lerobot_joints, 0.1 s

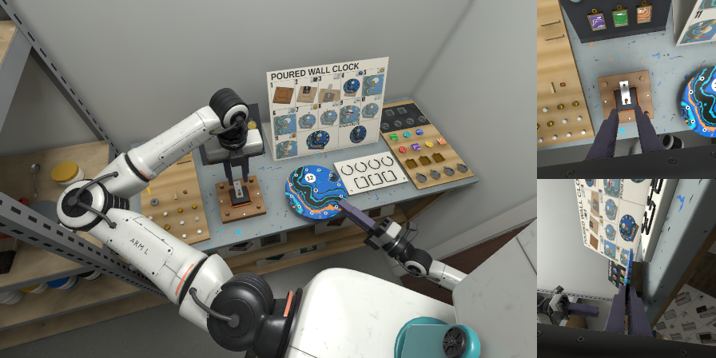R joints 52 37 -95 102 -112 -20 75, 446 88 33, 38 93 0, 0 0 -100, 6. L joints 112 84 -97 117 -81 102 -110, 354 401 136, 0 0 -100, 59 -80 0, 30. Torso joints 344. Base. Camera 23 207 744, 51 16 -85, 36 -93 4
{"right_j1.pos": 51.5, "right_j2.pos": 37.2, "right_j3.pos": -95.2, "right_j4.pos": 102.0, "right_j5.pos": -112.2, "right_j6.pos": -19.9, "right_j7.pos": 75.5, "right_grip.pos": 4, "left_j1.pos": 112.4, "left_j2.pos": 83.7, "left_j3.pos": -97.0, "left_j4.pos": 116.7, "left_j5.pos": -80.7, "left_j6.pos": 102.5, "left_j7.pos": -109.7, "left_grip.pos": 23, "t1.pos": 343.9, "forward.pos": 0.0, "left.pos": 0.0, "turn_left.pos": 0.0}

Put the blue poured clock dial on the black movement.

{"right_j1.pos": 51.6, "right_j2.pos": 37.3, "right_j3.pos": -94.9, "right_j4.pos": 102.3, "right_j5.pos": -112.0, "right_j6.pos": -19.5, "right_j7.pos": 75.4, "right_grip.pos": 0, "left_j1.pos": 112.4, "left_j2.pos": 83.7, "left_j3.pos": -97.0, "left_j4.pos": 116.7, "left_j5.pos": -80.7, "left_j6.pos": 102.5, "left_j7.pos": -109.7, "left_grip.pos": 23, "t1.pos": 343.9, "forward.pos": 0.0, "left.pos": 0.0, "turn_left.pos": 0.0}
